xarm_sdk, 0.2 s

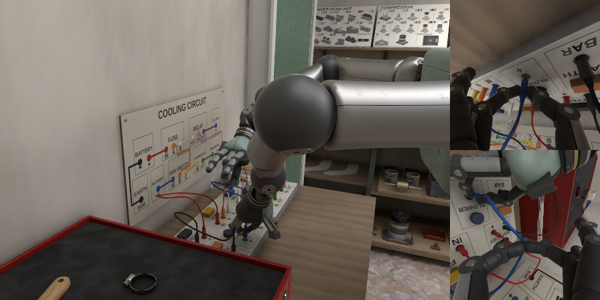R 587 3 178, 13 77 -62, 5 62 78, 0, tips 0 -9 129, 23 78 145, 0 6 131, -23 78 145. L 528 17 63, 31 -43 -85, 73 68 -9, 3, tips 0 9 144, 23 -77 145, 0 -12 146, -23 -86 142. Base. Camera 337 843 544, 27 -92 -29, -96 -29 1
right.set_servo_cartesian([587.2, 3.3, 177.6, 128.6, 2.5, 172.5])
right.set_gripper_position(0)
right.move_thumb(0.0, -9.0, 128.6)
right.move_index(23.0, 77.6, 145.3)
right.move_middle(0.0, 5.5, 130.7)
right.move_ring(-23.0, 77.9, 144.8)
left.set_servo_cartesian([527.6, 16.6, 62.6, -174.2, 31.7, 136.1])
left.set_gripper_position(23)
left.move_thumb(0.0, 9.4, 143.7)
left.move_index(23.0, -77.2, 144.9)
left.move_middle(0.0, -11.7, 145.5)
left.move_ring(-23.0, -86.1, 141.9)
base.move(0.0, 0.0, 0.0)

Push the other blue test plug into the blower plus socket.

right.set_servo_cartesian([594.5, 1.4, 164.2, 132.8, 3.4, 172.3])
right.set_gripper_position(1)
right.move_thumb(0.0, -1.8, 124.0)
right.move_index(23.0, 77.3, 145.4)
right.move_middle(0.0, -6.4, 122.5)
right.move_ring(-23.0, 78.2, 144.5)
left.set_servo_cartesian([526.4, 18.8, 52.8, -174.3, 31.4, 136.0])
left.set_gripper_position(0)
left.move_thumb(0.0, -12.9, 131.2)
left.move_index(23.0, -77.3, 144.8)
left.move_middle(0.0, 23.2, 123.6)
left.move_ring(-23.0, -88.7, 140.1)
base.move(0.1, 0.1, 0.0)
